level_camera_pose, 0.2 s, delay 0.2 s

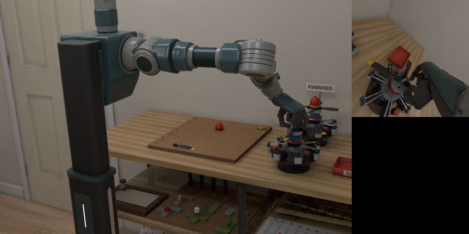R 391 540 1495, 4 100 0, 87 -4 -49, 10, tips 17 29 107, 18 63 108, 7 44 64, -10 42 57, -22 41 52. Base. Camera 695, -1 30 95, 100 5 0
R598635624504600500587496451010t500500500i500500500m500500500r500500500l500500500 B500500500

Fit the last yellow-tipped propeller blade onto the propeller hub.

R598618624504600500587496451010i500502499m500499510r500499507l501498506
